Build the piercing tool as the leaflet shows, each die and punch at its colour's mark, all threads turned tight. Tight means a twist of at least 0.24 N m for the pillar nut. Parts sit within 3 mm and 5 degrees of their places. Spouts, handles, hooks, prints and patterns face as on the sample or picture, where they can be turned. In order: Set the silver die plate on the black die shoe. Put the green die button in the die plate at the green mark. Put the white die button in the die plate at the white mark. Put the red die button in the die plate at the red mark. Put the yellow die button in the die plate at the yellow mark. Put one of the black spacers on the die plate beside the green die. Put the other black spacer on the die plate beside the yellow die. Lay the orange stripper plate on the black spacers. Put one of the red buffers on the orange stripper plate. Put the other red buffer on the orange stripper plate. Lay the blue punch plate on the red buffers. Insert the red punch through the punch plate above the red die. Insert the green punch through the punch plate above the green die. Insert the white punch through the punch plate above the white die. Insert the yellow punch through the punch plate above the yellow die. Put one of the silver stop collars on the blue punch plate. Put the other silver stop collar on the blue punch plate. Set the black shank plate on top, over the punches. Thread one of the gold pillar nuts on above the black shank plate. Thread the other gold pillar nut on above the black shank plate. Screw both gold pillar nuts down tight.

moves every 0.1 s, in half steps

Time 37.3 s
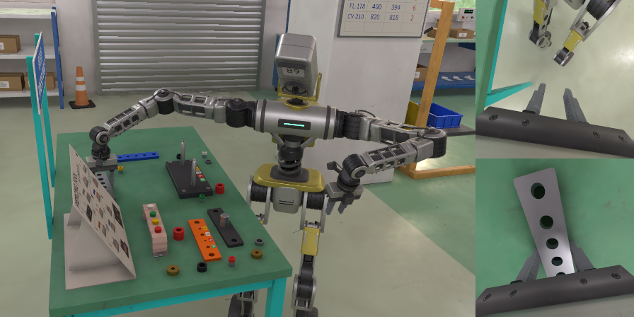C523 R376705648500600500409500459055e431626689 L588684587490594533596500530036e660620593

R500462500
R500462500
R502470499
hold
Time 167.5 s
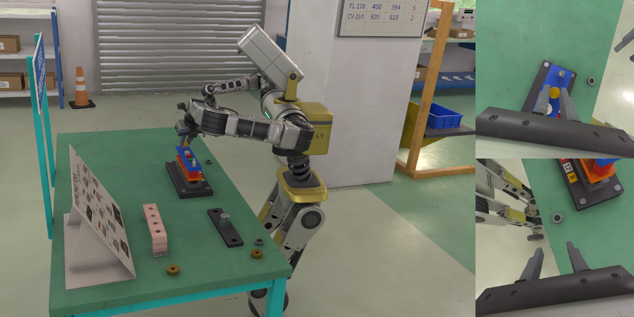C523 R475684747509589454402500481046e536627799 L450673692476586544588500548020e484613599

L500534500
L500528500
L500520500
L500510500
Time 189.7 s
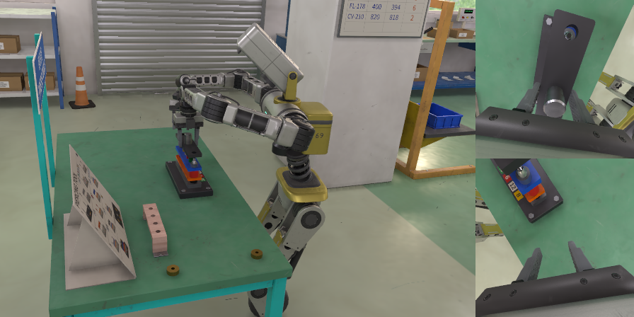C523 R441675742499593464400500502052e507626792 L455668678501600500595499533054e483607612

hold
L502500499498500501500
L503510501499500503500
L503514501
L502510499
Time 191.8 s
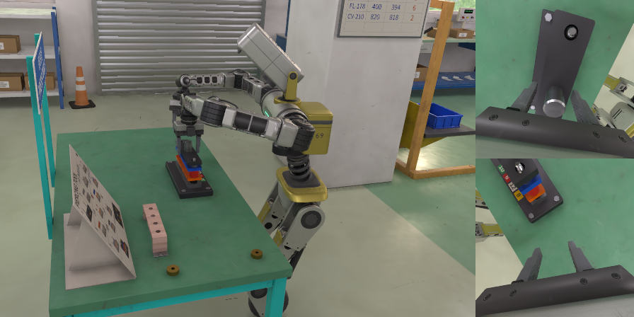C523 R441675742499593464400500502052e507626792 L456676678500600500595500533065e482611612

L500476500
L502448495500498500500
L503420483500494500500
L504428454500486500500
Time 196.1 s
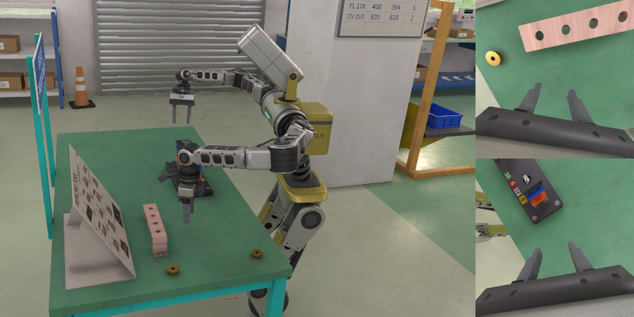C523 R441668742499593464400500502052e507626792 L467685567501600500510500600051e534618544

B500500502
B500500508
B500500518
B500500527
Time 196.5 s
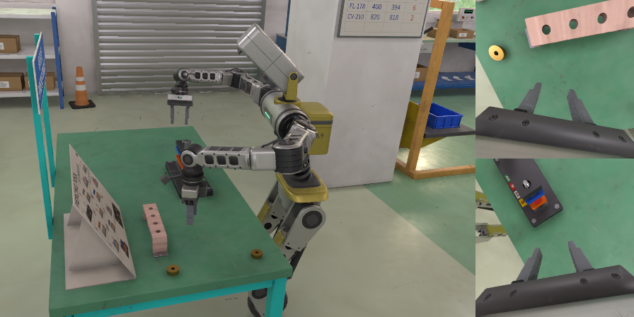C523 R439668738501593464400500499052e504626791 L471685564501600499506500600051e537618544

R499500498 L502500499 B500500536
R499500498 L502500499 B500500544
L502500499 B500500552
B500500559
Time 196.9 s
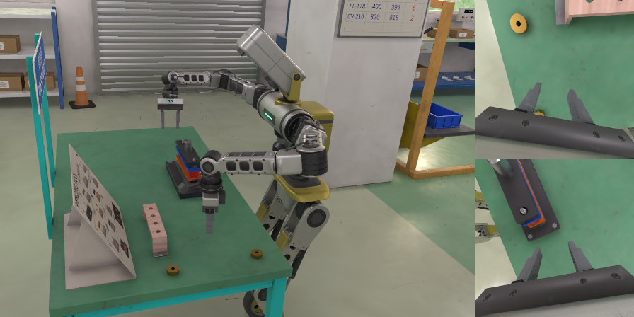C523 R432668723505593464401500487052e489626783 L484685554501600500495500600051e554618542

R501500497 L502500499 B500500566
B500500571
B500500575
B500500578
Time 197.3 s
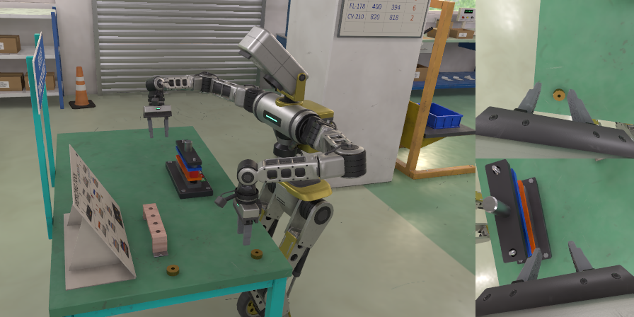C523 R423668691513593466407500464052e467626765 L514685540501600500471500596051e581618543

R500500500500498500500 B501500581
B501500582
B500500582
R500498500 B500500581
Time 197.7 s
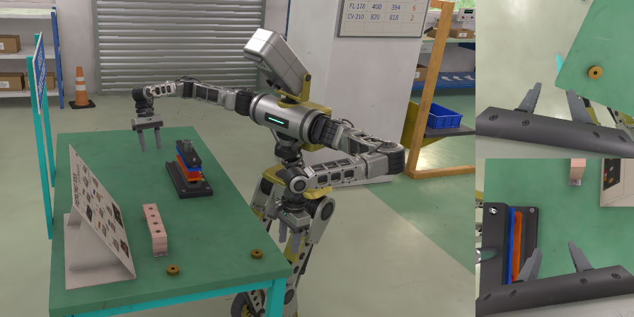C523 R422668657522593471419500441052e447626740 L548685533501600500448500586051e612618552

B500500578
B500500575
B500500571
B500500566
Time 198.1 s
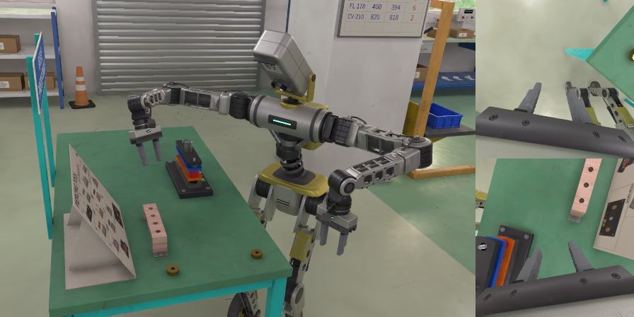C523 R429668627528593476434500425052e434625712 L579685534501600500431500572051e637618568

B500500560
B500500553
B500500545
R499500503 B500500537
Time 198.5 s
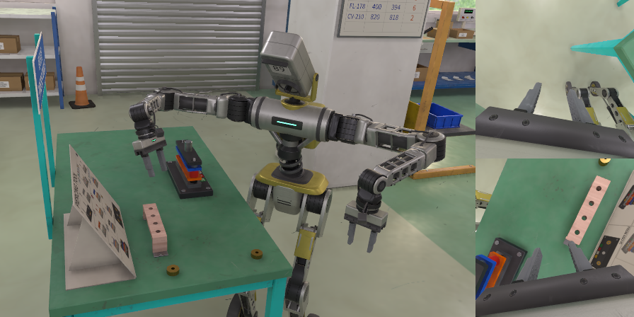C523 R437668608531593481446500416052e429625691 L600685538501600500421500561051e653618582

L497500499 B500500528
R498500501500502500500 B500500519
R498502501 B500500510
hold
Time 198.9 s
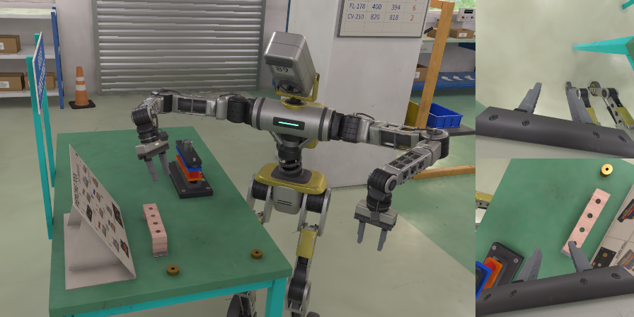C523 R440668602531593482450500414052e428626683 L606685540501600500418500557051e659618588

R499500503
hold
hold
hold
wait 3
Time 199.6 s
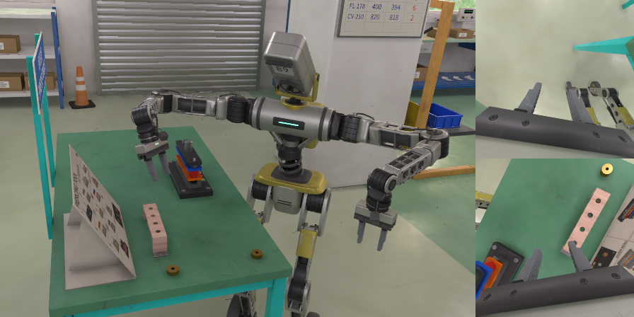C523 R440668602532593482450500414052e428626684 L606685540501600500418500557051e658618587

R514506491501500502500
R533512480502500504500
R560522463503498507500
R582528450504498509500
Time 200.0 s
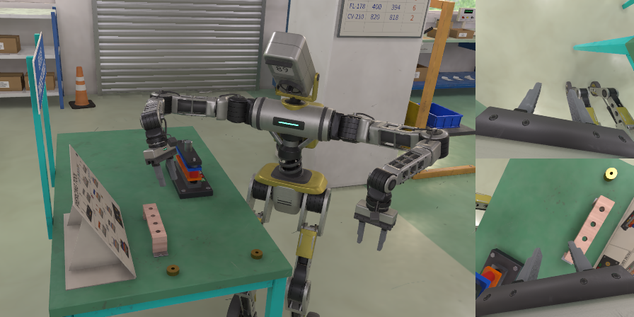C523 R449671597528595484450500413052e428626679 L606685540501600500418500557051e658618587

R598532440507498510500
R601534438506498513500
R603536437506498513500e522496398
R603536437505498511500e534496391
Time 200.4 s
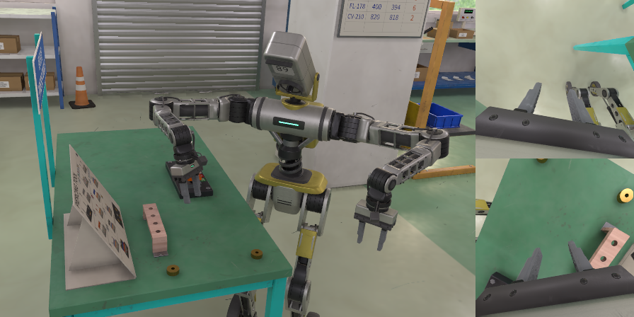C523 R471679583520597489452500413052e431626659 L606685540501600500418501557051e658618587

R600534436505496511500e546500387
R600534436505496511500e557504388
R601534438505498511500
R603534437505498511500
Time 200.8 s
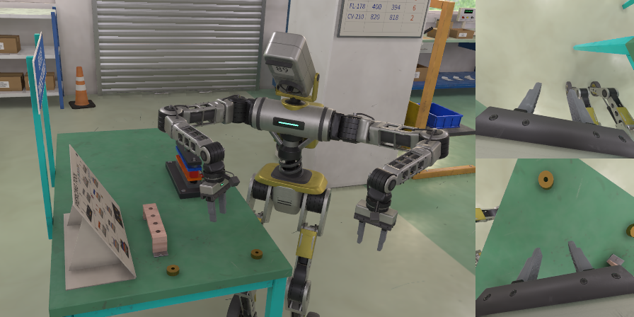C523 R493686570512599494453500412052e443626635 L606685540501600500418501557051e658618587

R602534436506498513500
R600534436506498513500
R598538440505498511500
R589538446503498510500
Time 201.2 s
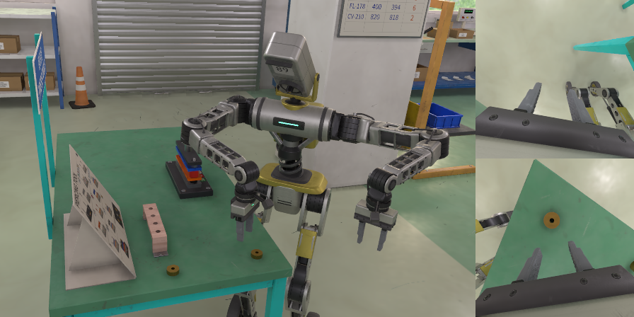C523 R515694556503600499455501411052e466630615 L606685540501600500418501557051e658618587

R565530460502498508500
R539522475
R516512488
R505504496
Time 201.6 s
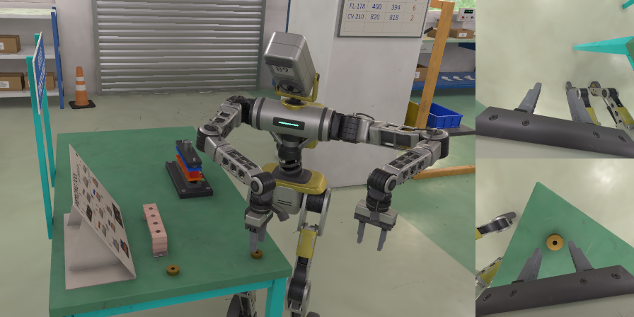C523 R522698552500600500455500411052e479632609 L606685540501600500418500557051e658618587

hold
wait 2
R500510500500498500500
R502520499
R502530499
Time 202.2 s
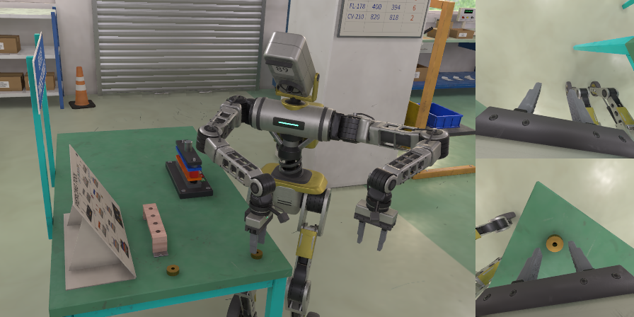C523 R522700552500600500456500410052e480634609 L606685540501600500418500557051e659618587

R499534498
R499530498
R500522500
R500512500501500502500
